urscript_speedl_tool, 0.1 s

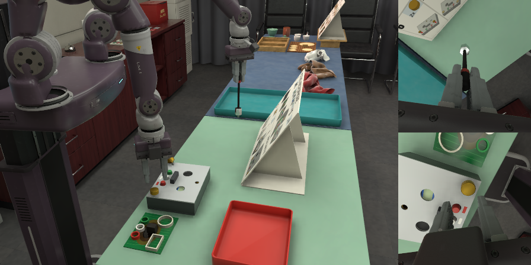R -140 553 843, -1 100 -1, -97 -1 -25, 40. L 135 414 1269, 0 100 0, -95 0 -31, 13. Base. Camera 1451, -1 45 89, 100 3 0

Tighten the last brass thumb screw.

speedl(in_tool([-0.040, -0.045, 0.003, 0.00, 0.03, -2.13]), a=5) # right
rq_move(148) # right
speedl(in_tool([0.000, 0.000, 0.000, 0.00, 0.00, 0.00]), a=5) # left
rq_move(255) # left
set_base([0.000, 0.000, 0.00])
